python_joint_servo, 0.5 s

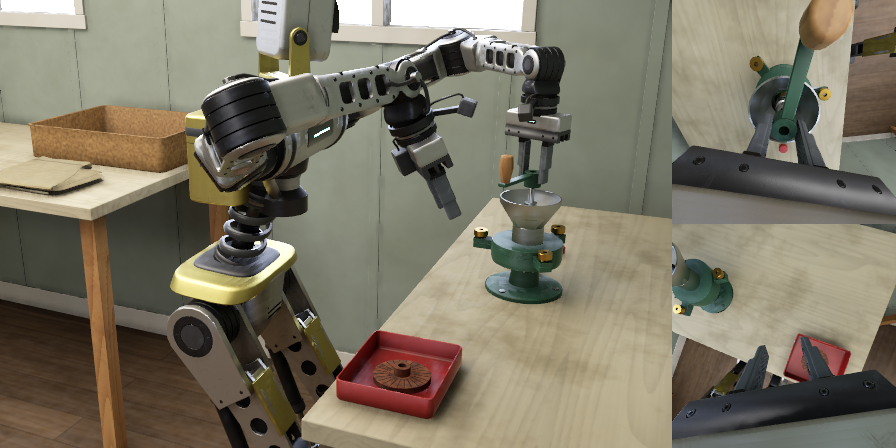R joints 129 55 -104 130 101 -72 -135, 379 -141 1064, 36 21 -91, 50 -86 0, 46. L joints 117 41 -107 93 111 -91 116, 465 199 1033, 0 -1 -100, -92 38 0, 31. Torso joints 375. Base. Camera 637 -1287 1425, -34 88 -32, 93 36 0
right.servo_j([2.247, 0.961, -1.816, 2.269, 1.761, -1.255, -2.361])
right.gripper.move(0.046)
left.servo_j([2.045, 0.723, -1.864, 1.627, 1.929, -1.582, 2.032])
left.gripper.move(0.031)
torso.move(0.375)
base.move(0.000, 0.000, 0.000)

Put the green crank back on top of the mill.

left.servo_j([1.985, 0.737, -1.880, 1.662, 1.880, -1.519, 2.047])
left.gripper.move(0.019)
